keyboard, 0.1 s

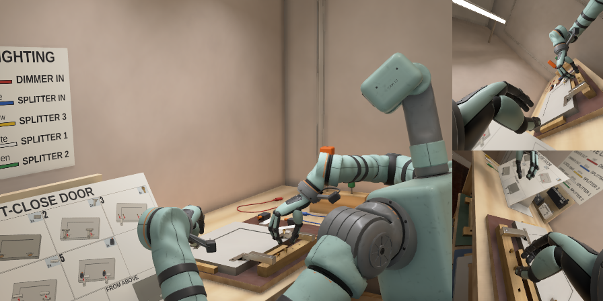R 137 412 1274, -6 100 0, -100 -6 -4, 16, tips 13 25 105, 18 54 105, 3 54 105. L -68 343 1091, 12 77 63, -14 64 -75, 22, tips 13 -22 104, 18 -56 105, 4 -57 106. Base. Camera 490, 0 15 99, 100 2 0

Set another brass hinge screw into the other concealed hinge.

R> f6
